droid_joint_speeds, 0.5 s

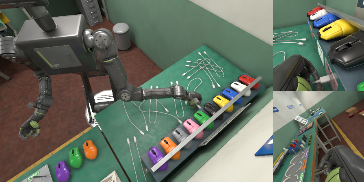R joints -24 15 -16 127 -56 -57 144, 407 -258 107, 93 16 -34, 17 -99 0, 10, tips 17 29 106, 18 65 108, 7 43 74, -10 40 66, -21 40 59. L joints 32 11 79 83 -36 -52 53, 290 739 28, 42 29 -86, 54 -84 -2, 0, tips 18 -37 106, 19 -55 107, 7 -44 63, -10 -42 57, -22 -42 51. Torso joints 459. Base. Camera 588 359 855, -48 0 -87, 9 99 -5

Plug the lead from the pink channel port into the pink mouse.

[0.00, 0.00, 0.00, 0.00, 0.00, 0.00, 0.00, 0.90, 0.000, 0.000, 0.000, 0.000, 0.000, 0.000, 0.000, 0.000, 0.000, 0.000, 0.000, 0.000, 0.000, 0.000, 0.000, -0.01, -0.01, 0.01, 0.02, 0.01, 0.00, -0.01, 0.99, -0.002, 0.008, 0.006, -0.002, -0.009, 0.006, 0.000, 0.000, 0.004, 0.001, -0.001, 0.001, 0.000, 0.000, 0.000, 0.000, 0.000, 0.000, 0.000]
